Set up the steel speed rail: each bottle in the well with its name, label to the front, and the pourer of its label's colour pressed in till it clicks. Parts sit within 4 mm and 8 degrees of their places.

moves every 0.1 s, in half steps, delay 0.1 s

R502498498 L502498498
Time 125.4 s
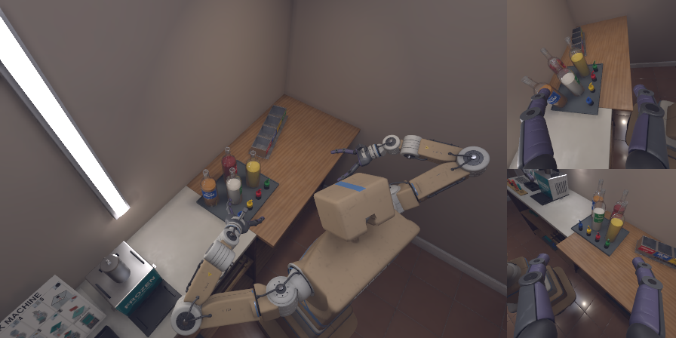C553 R598761453417556500496493600126t500426646i500574647e698707414 L498764399525553581588523458126t500575646i500426647e456749300

Re510518507
Re523544517
Re525558523
Re521556523
Re513544521
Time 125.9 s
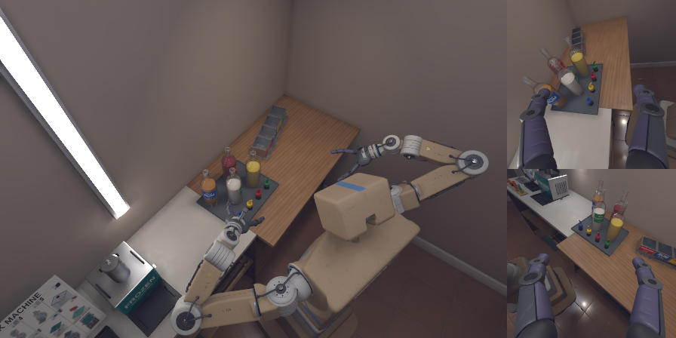C553 R598761453417556500496494600126t500426646i500574647e702715416 L498764399525553581588523458126t500575646i500426647e456749301

hold
hold
hold
R500496498 L500496496
R500488498e496482498 L500488498e500496504
R502474498e496466496 L502474498e498488508
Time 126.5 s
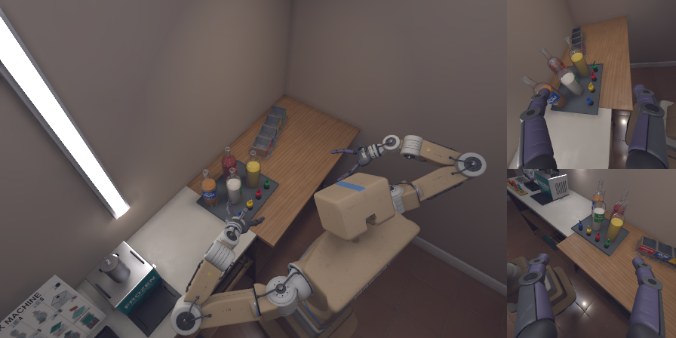C553 R598761453417556500496494600126t500426646i500574647e704720419 L498764399525553581588523458126t500575646i500426647e456749300

R502462496e500462500 L502462498e501476510
R502452496e502466506 L502452498e500464508
R502444498e504470508 L502444498e499458510
R502448498e502470508 L502448498e498460508
R500450498e502468508 L500450498e500462508
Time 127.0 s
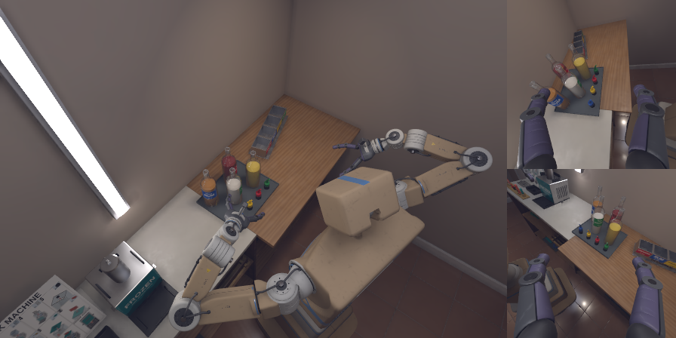C553 R598749453417556500496493600126t500426646i500574647e704710419 L498752399525553581588523458126t500575646i500426647e456739303

R500456498e500468508 L500454498e500464506
R500460498e500468506 L500462498e500466502
R502460498e500470506 L502462498e500466502
R502458498e502470506 L502460496e500466504
R502460496e500468506 L502458496e500466504
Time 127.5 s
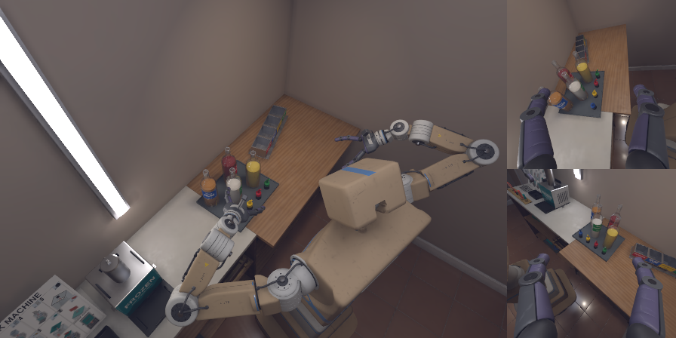C553 R598738453417556500496494600126t500426646i500574647e705701420 L498741399525553581588523458126t500575646i500426647e456729304

R500460496e500466506 L502460498e500466504
R500460498e500466506 L500460498e500464504
R502460498e500468506 L500460498e500466504
R502466498e500470506 L500466498e500470502
R500476498e500474508 L502476498e502478500
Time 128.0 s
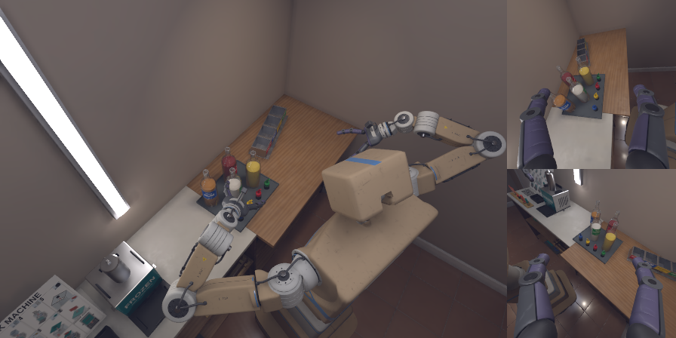C553 R598728453417556500496494600126t500426646i500574647e705694421 L498732399525553581588523458126t500575646i500426647e456722305

R500490496e500490506
Re500498502
hold
R502496498 L500494496
hold
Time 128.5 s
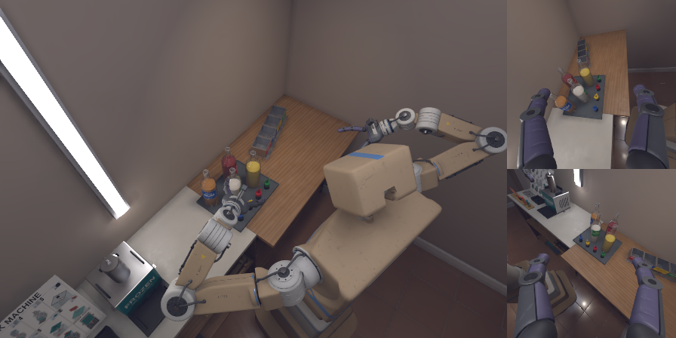C553 R598726453417556500496494600126t500426646i500574647e705691421 L498729399525553581588523458126t500575646i500426647e456719305

B500501500
B501507503
B502517507
B502527511
B503537515
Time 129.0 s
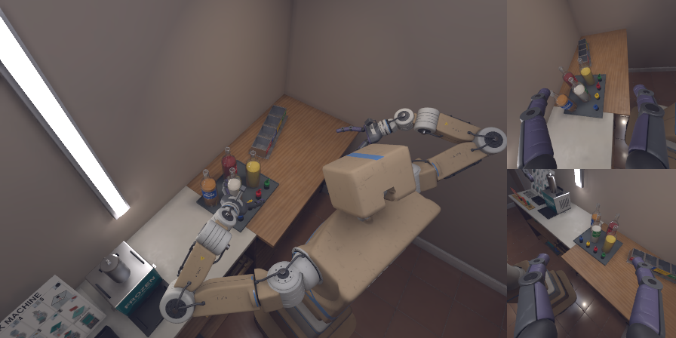C553 R593726451417556499495494600126t500426646i500574647e698691420 L494729396524554581588523459126t500575646i500426647e451719298

B504546519
B504554523
B505559525
B505564526
B505566527
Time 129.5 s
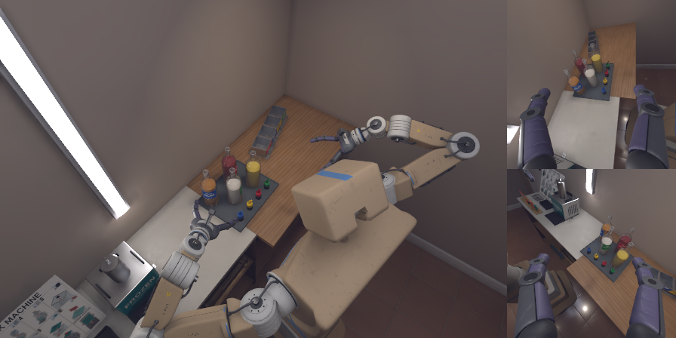C553 R561726435418556492487494599126t500426646i500574647e667691412 L467729372517553583591523466126t500575646i500426647e432719270

L502498496 B505567528
B505566528
B505563527
B505560525
B504555523
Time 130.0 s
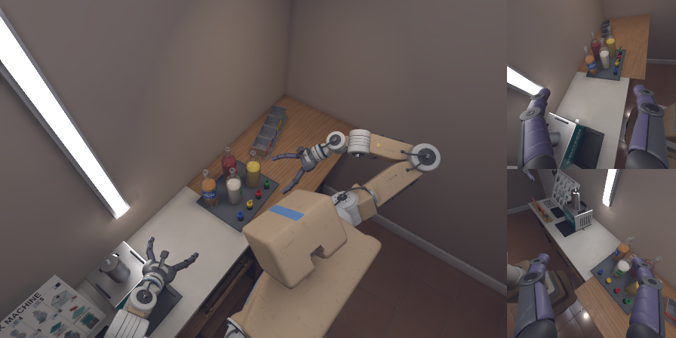C553 R524726411419556484476494597126t500426646i500574647e632691400 L437729338509553584594523476126t500575646i500426647e412719234

B503546519
B503539516
B503529512
B502519508
B501509503
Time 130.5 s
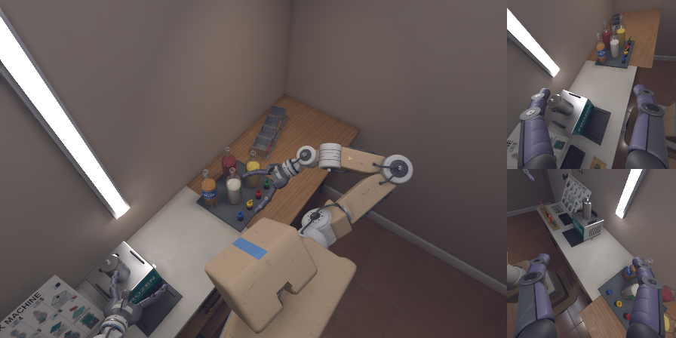C553 R502725395420556479471493595126t500426646i500574647e614691392 L420729317504553585596523482126t500575646i500426647e403718215

hold
hold
hold
hold
hold
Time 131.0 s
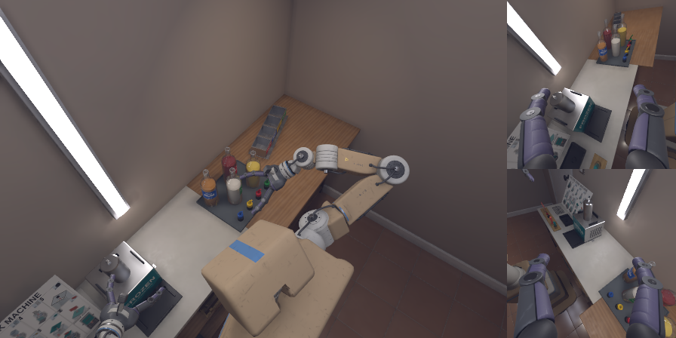C553 R502726394420556479470494595126t500426646i500574647e613691391 L420729317503553585596523482126t500575646i500426647e403719214

R492500504500502500500t500510500i500490500
R485502515498504502500t500512500i500488500
R468508532498510506500t500511500i500489500
R455512545496514506500t500508499i500490499
R445516551496518506500t500506500i500489500
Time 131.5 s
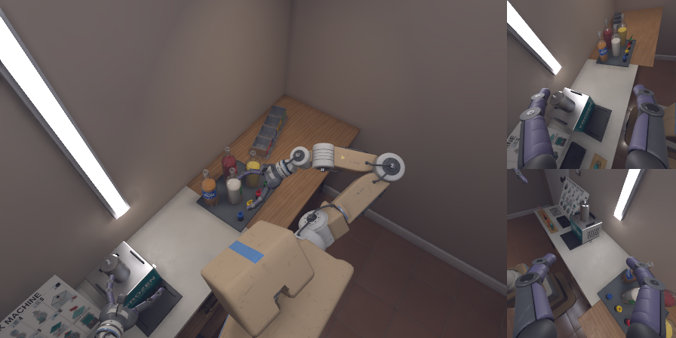C553 R496727399418554482475494597107t500438646i500562647e608693399 L419729316503553585596523482126t500575646i500426647e403719214

R441522554496524506500t500506500i500489500
R449526545498528504500t500506500i500488500
R462526534500530498500t500507500i500489500
R469530526500534494500t500507500i500489500
R475532520500536492500t500508500i500495500
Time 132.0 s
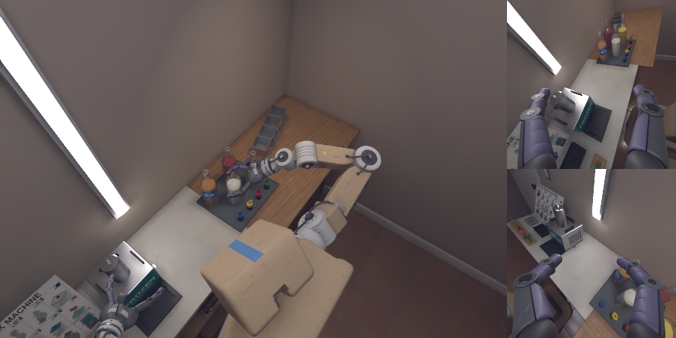C553 R483734412415552497495497600083t500447646i500547647e599703410 L419729316503553585596523482126t500575646i500426647e403719214

R477534519500538492500t500508500i500495500
R477532521500538492500t500508500i500497500
R477532519500536492500t500508500i500497500e394544534
R477530517500536492500t500509499i500481496e396516528
R475530518500536492500t500503500i500499500e405480524
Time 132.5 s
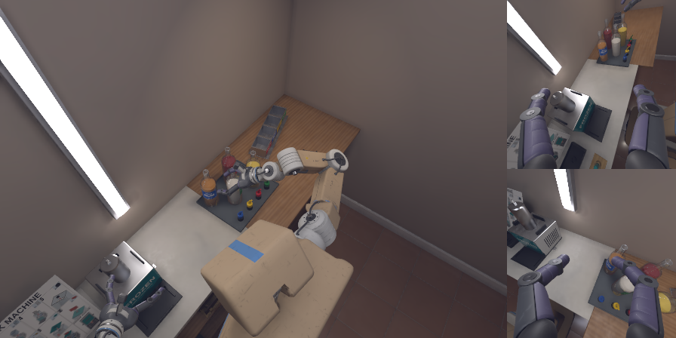C553 R476744419423558525530498595062t500460646i500539647e572720423 L419729317503553585596523482126t500575646i500426647e403718214

R475530518498536492500e413448517
R475532520498536492500e417424511
R477532521496536492500e418422501
R477532523496536492500e413430493
R477534523496536492500e405442484
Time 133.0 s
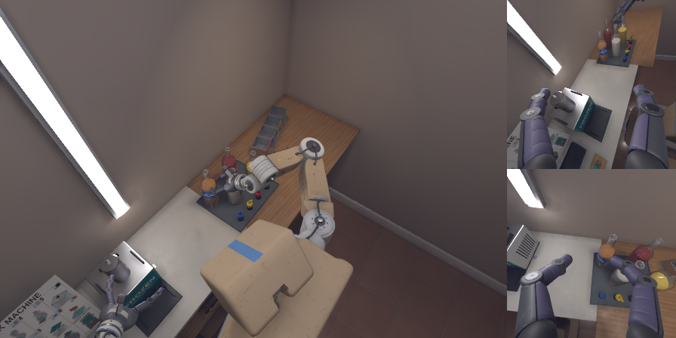C553 R469754425439564546559499581059t500462646i500538647e550703425 L419729316503553585596523482126t500575646i500426647e403718214

R477534521496536494500e411452479
R477532521494536494500e412466473
R477532519494536494500e416480471
R477534519494534496500e422490469
R477534519494534496500e428494466
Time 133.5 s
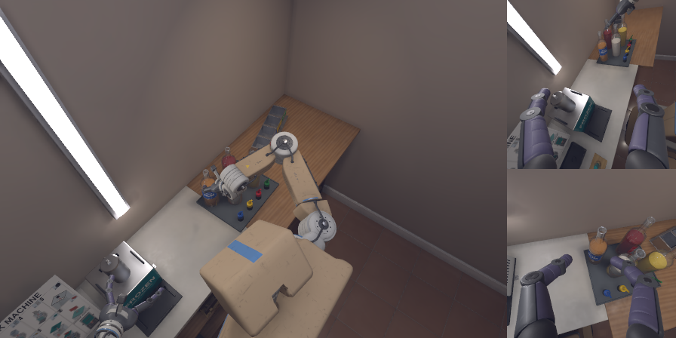C553 R462763432460570559582499557059t500462646i500538647e527695418 L419729316503553585596523482126t500575646i500426647e403718214

R477532521492536496500e432498464
R475532522492536498500e434504462
R477530519492532498500e440506462
R481528517492530498500e444510461
R483524517494526500500e452510463
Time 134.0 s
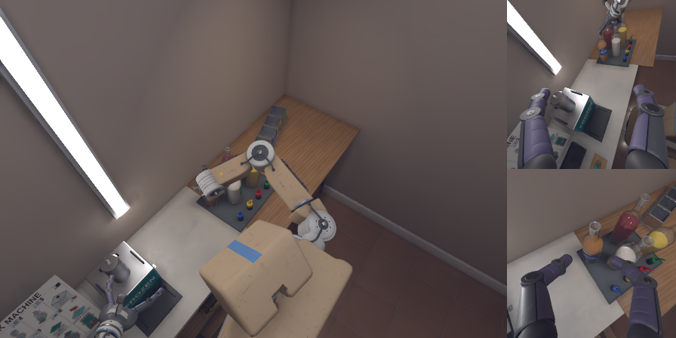C553 R455773439482575564596499528059t500462646i500538647e510695408 L419729316503553585596523482126t500575646i500426647e403718214

R489516513496518500500e464508470
R494508506498510500500
hold
hold
R504498500500500502500
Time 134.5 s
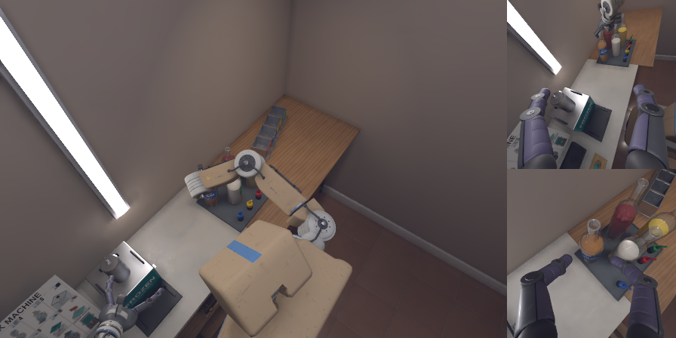C553 R452777441490577563599499516059t500462646i500538647e505697403 L419729316503553585596523482126t500575646i500426647e403718214

hold
hold
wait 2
R506496500
R508496502
hold
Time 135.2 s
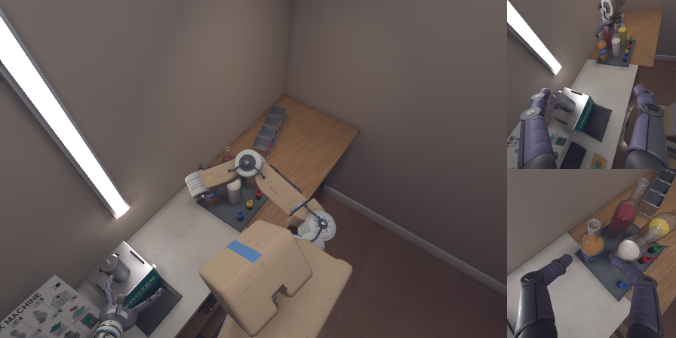C553 R452776441490577563599500516059t500462646i500538647e505696404 L419729316503553585596523482126t500575646i500426647e403718214

R504496500
hold
hold
R504502506t500505500i500495500
R503508514
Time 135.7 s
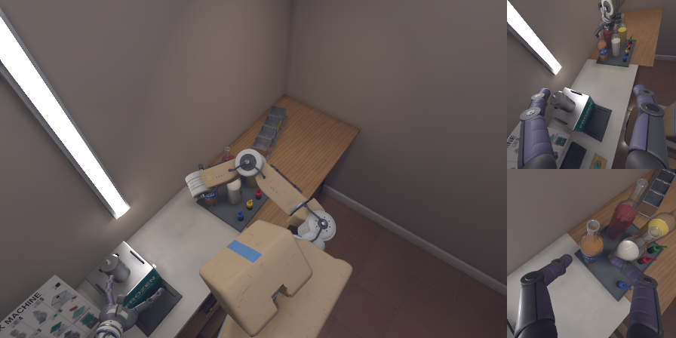C553 R453776441490577563599500516059t500462646i500538647e505696404 L419729316503553585596523482126t500575646i500426647e403718214

R500516526t500505500i500495500
R498524536t500505500i500495500
R497532546t500505500i500495500
R495536550t500505500i500495500
R495534550t500506500i500494500e490544499
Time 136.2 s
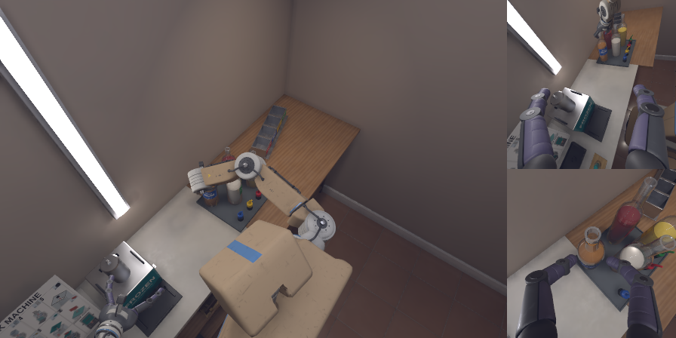C553 R451783450490577563599500516044t500470646i500531647e505701405 L419729316503553585596523482126t500575646i500426647e403718214

R497528542t500506500i500494500e490544499
R500518528t500506500i500494500e494534498
R503510516t500506500i500494500e496522498
R504502508t500506500i500494500e496514498
R504498502t500506500i500494500e496510496 Le502498500
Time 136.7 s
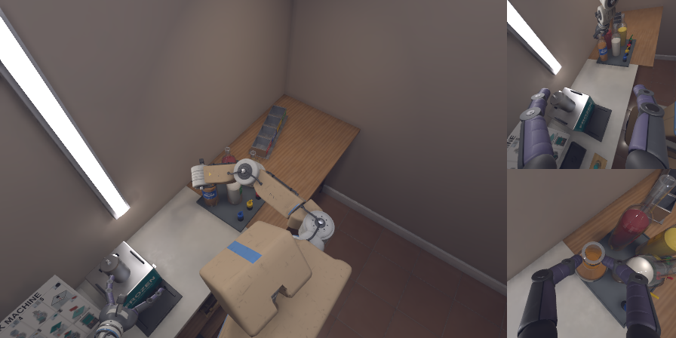C553 R450790459490577563599500516026t500480646i500522647e504710405 L419729316503553585596523482126t500575646i500426647e403719214

Rt500503500i500499500
Rt500511495i500481493
Rt500522489i500465482
R504498500500500500500t500530483i500454471
hold
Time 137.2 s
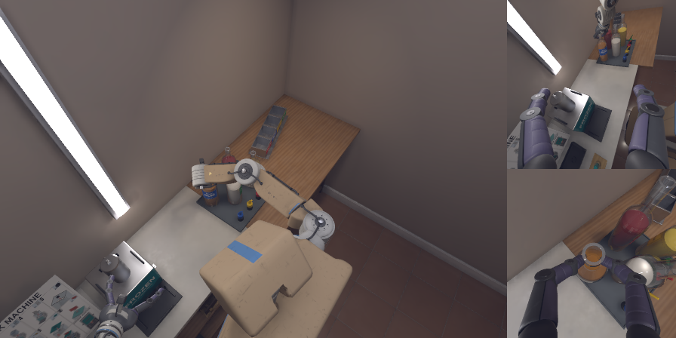C553 R450790459490577563599500516021t500483645i500520647e504710405 L419729316503553585596523482126t500575646i500426647e403718214

R502492498
R502486498
R502474498
R504458498502498500500
R504442498502494502500
R502428494500490502500
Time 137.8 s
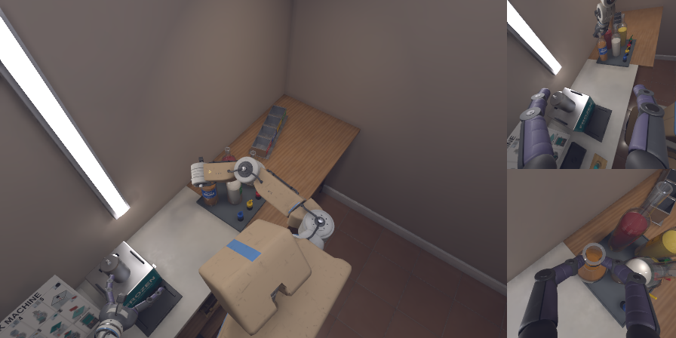C553 R450786459490577563599499517020t500483645i500520646e505708405 L419729317503553584596523482126t500575646i500426647e403718214

R500416494500486500500
R498410494500480500500
R496406494500474500500
R494400496500470500500
R494398496500466500500
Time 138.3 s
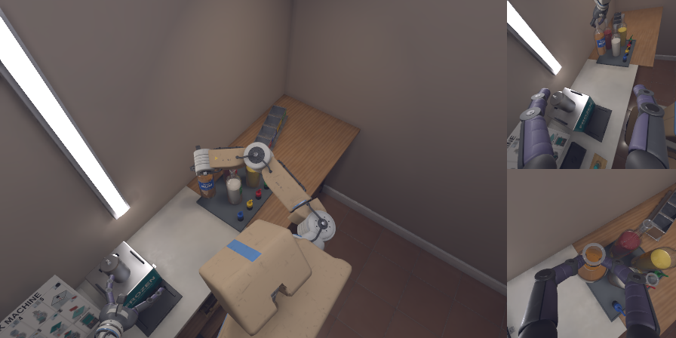C553 R448764459478577560594500535020t500483645i500520646e516691410 L419729316503553585596523482126t500575646i500426647e403718214

R492396494500464500500
R492396494500462500500
R492400494500462500500
R492402494500464502500
R492404494500466502500
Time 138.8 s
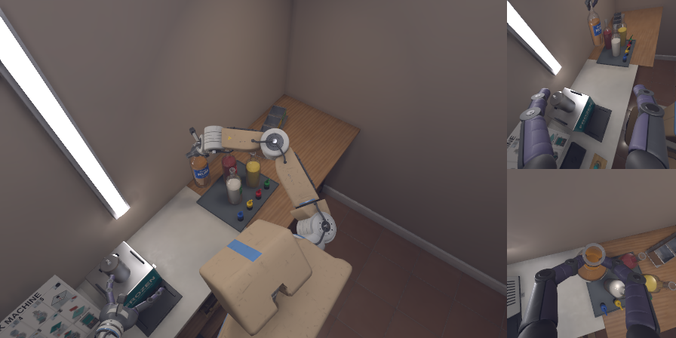C553 R445740458461577550578500562020t500483645i500520646e526681412 L419729316503553585596523482126t500575646i500426647e403718214

R494412494502468502500
R494424494502472500500
R496440496500478500500
R498450496500484502500
R500464494500490502500
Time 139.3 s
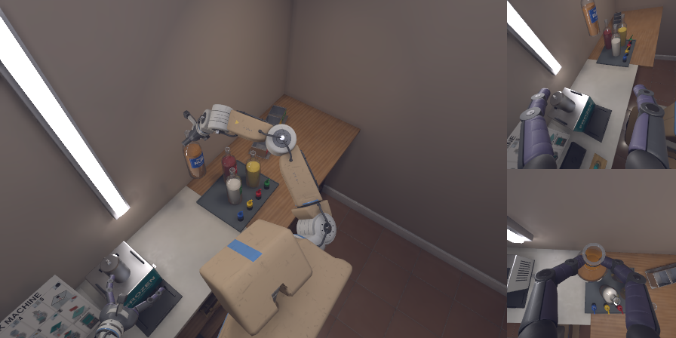C553 R442721458448577537558500581020t500483645i500520646e528674409 L419729316503553585596523482126t500575646i500426647e403718214

R504476496500494500500
R504484496
hold
hold
hold
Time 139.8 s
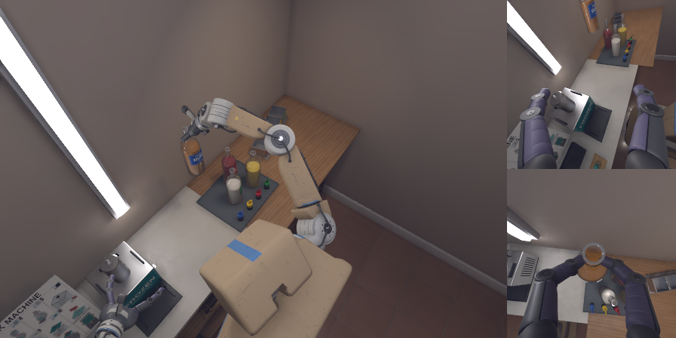C553 R441716457446577534554500584020t500483645i500520646e527672407 L419729316503553585596523482126t500575646i500426647e403718214

hold
hold
R506494492
hold
hold
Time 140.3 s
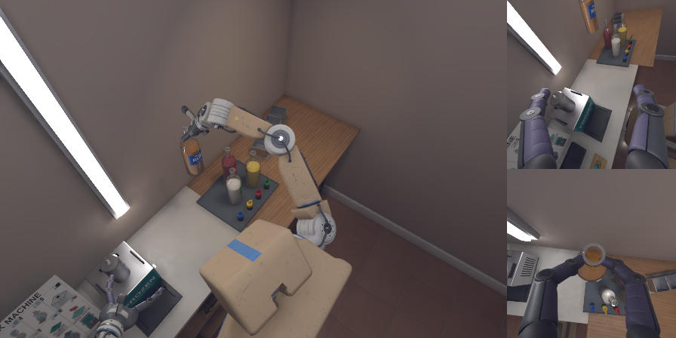C553 R441717457446577534554500584020t500483645i500520646e528672407 L419729316503553585596523482126t500575646i500426647e403718214

hold
B500499500
R504492496 B500494500
B500486500
B500479500
